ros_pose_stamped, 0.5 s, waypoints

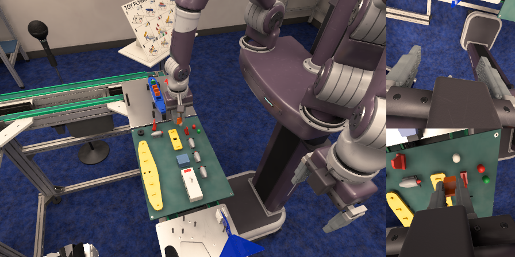R 389 -100 1010, 0 1 -100, -100 1 0, 19. L 252 400 1234, 0 0 -100, 0 -100 0, 94. Base. Camera 563 522 1685, -23 -62 -75, -95 32 3
right_pose: {position: {x: 0.3887, y: -0.1003, z: 1.0104}, orientation: {x: -0.704, y: 0.710, z: 0.003, w: 0.002}}
right_gripper: {position: 0.0191}
left_pose: {position: {x: 0.2521, y: 0.3996, z: 1.2340}, orientation: {x: 1.000, y: 0.000, z: -0.001, w: 0.001}}
left_gripper: {position: 0.0940}
base: {forward: 0.0000, left: 0.0000, turn_left: 0.000}

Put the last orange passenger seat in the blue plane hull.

right_pose: {position: {x: 0.4191, y: -0.2215, z: 1.0102}, orientation: {x: -0.704, y: 0.710, z: -0.001, w: 0.000}}
right_gripper: {position: 0.0090}
left_pose: {position: {x: 0.2521, y: 0.3990, z: 1.2342}, orientation: {x: 1.000, y: 0.000, z: -0.001, w: 0.000}}
base: {forward: 0.0001, left: 0.0002, turn_left: 0.000}
